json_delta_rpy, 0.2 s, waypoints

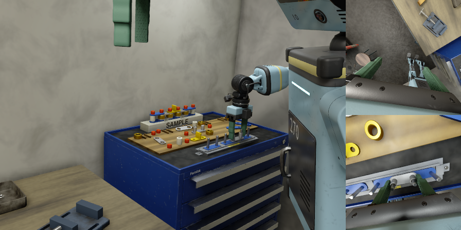R 191 -492 997, 0 0 -100, -67 -74 0, 65. L 440 362 1399, 0 0 -100, 0 -100 0, 110. Base. Camera 331 850 1418, 9 -96 -26, -99 -11 6

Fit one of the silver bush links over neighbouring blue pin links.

{"right": {"position": {"x": 0.1, "y": 0.0, "z": 0.0}, "rotation": {"roll": 0.0, "pitch": 0.1, "yaw": 0.0}, "grip": 0.70}, "left": {"position": {"x": 0.1, "y": 0.0, "z": 0.0}}}
